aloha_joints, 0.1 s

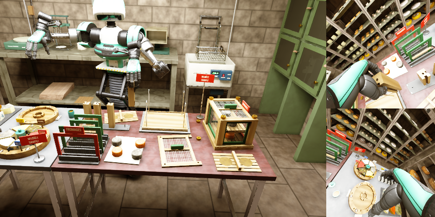R joints 90 53 -60 106 -113 93 -133, 520 -204 411, 0 0 -100, 100 -1 0, 96, tips 15 -12 123, 21 106 124, 4 106 125, -13 107 122, -28 104 102. L joints 34 46 -5 113 35 -101 32, 502 356 299, 1 0 -100, -95 -30 -1, 27, tips 15 -25 124, 21 -66 126, 4 -67 125, -12 -60 122, -28 -62 109. Torso joints 327. Base. Camera 1572 832 766, -85 -23 -47, -27 96 3
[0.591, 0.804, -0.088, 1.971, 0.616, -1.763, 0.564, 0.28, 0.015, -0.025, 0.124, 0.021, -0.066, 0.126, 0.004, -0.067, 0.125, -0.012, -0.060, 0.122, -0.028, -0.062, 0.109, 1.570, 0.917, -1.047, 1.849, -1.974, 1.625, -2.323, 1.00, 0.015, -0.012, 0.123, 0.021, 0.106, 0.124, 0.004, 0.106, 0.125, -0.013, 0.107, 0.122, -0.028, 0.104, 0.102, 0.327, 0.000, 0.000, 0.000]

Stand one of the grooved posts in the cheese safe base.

[0.628, 0.866, 0.006, 1.926, 0.721, -1.789, 0.454, 0.13, 0.016, -0.038, 0.121, 0.020, -0.056, 0.123, 0.004, -0.063, 0.123, -0.012, -0.060, 0.122, -0.028, -0.063, 0.109, 1.570, 0.918, -1.047, 1.849, -1.975, 1.625, -2.322, 1.00, 0.015, -0.012, 0.123, 0.021, 0.106, 0.124, 0.004, 0.106, 0.125, -0.013, 0.107, 0.122, -0.028, 0.104, 0.102, 0.327, 0.000, 0.000, 0.000]
